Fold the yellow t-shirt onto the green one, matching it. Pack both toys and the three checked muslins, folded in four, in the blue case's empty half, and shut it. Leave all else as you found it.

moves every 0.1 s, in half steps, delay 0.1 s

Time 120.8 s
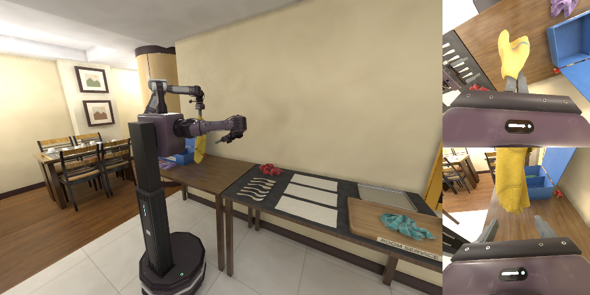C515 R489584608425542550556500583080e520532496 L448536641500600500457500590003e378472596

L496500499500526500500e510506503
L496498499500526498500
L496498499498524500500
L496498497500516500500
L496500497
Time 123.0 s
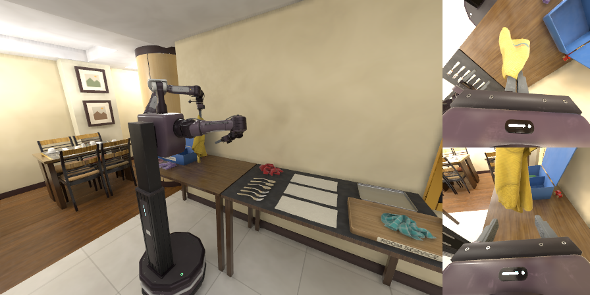C515 R489584608425542550556500583080e520532496 L448536641500600500480500598003e378472596

hold
hold
hold
hold
hold
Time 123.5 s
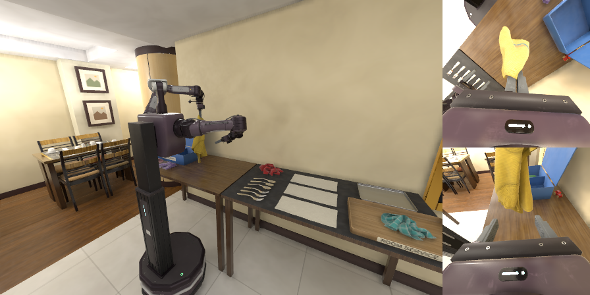C515 R489584608425542550556500583080e520532496 L448536641500600500480500598003e378472596

hold
hold
hold
hold
hold
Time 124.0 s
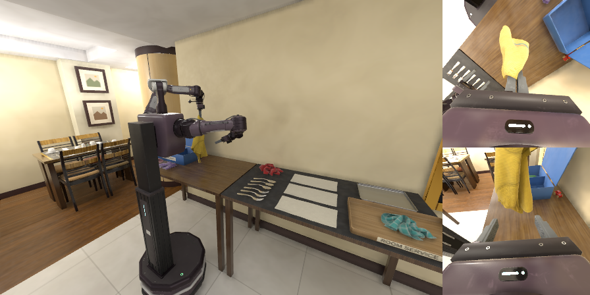C515 R489584608425542550556500583080e520532496 L448536641500600500480500598003e378472596

hold
hold
hold
hold
hold
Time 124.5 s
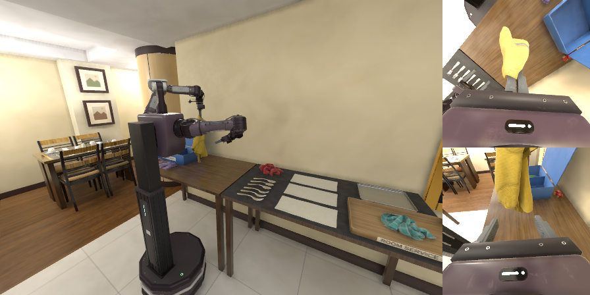C515 R489584608425542550556500583080e520532496 L448536641500600500480500598003e378472596

hold
hold
hold
hold
hold
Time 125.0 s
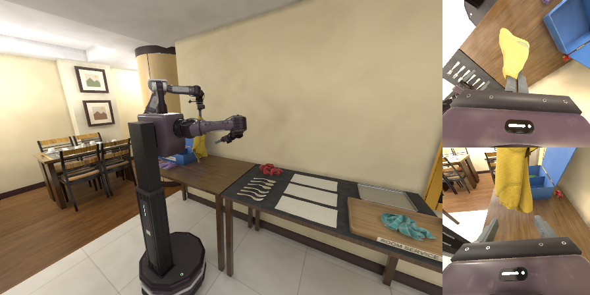C515 R489584608425542550556500583080e520532496 L448536641500600500480500598003e378472596

hold
hold
hold
hold
hold
